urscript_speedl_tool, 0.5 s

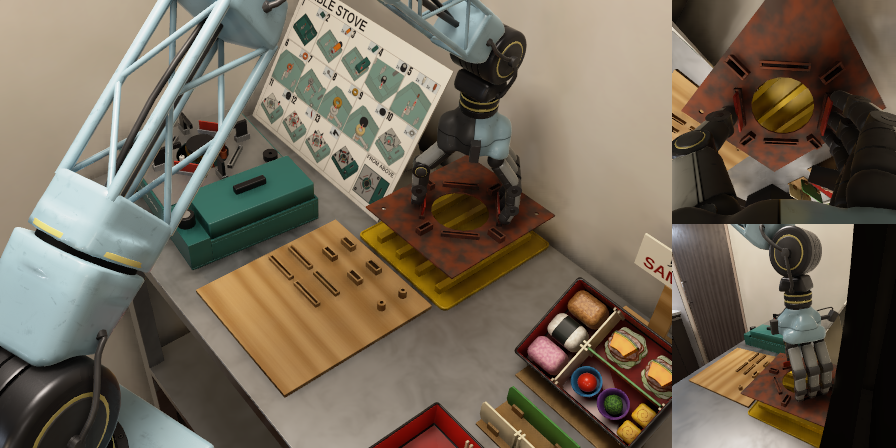R 217 853 993, -1 100 -1, 99 1 -12, 120, tips 0 -74 176, 30 69 178, 0 69 178, -30 69 178. Camera 969, 0 68 74, 100 -1 0

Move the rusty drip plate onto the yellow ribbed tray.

speedl(in_tool([0.022, 0.001, 0.096, 0.00, 0.00, 0.00]), a=5)
rq_move(78)
set_thumb([0.000, 0.000, 0.000])
set_index([0.000, 0.000, 0.000])
set_middle([0.000, 0.000, 0.000])
set_ring([0.000, 0.000, 0.000])
